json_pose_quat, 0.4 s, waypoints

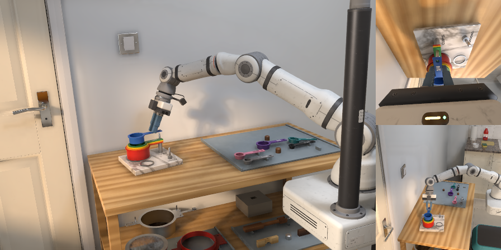R 656 485 127, -6 42 -91, -99 -14 0, 19. Base. Camera -833 854 571, 91 -32 -27, -34 -94 -6
{"arm": {"position": [0.656, 0.485, 0.127], "rotation": [0.141, -0.736, 0.642, 0.163], "gripper": 0.019}, "base": [0.000, 0.000, 0.000]}

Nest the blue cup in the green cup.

{"arm": {"position": [0.656, 0.484, 0.125], "rotation": [0.145, -0.738, 0.638, 0.165], "gripper": 0.011}}
